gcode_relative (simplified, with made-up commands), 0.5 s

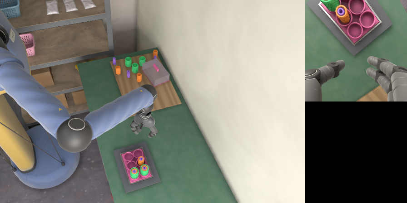R 659 -562 987, 0 0 -100, -68 73 0, 52, tips 0 -38 176, 15 37 178, -15 37 178. Camera 335 -1280 2363, 26 53 -81, 92 -38 5

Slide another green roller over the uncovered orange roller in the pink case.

G91 G1 X52.3 Y106.6 Z-0.4 A-0.2 B0.1 C-0.5 S52.3
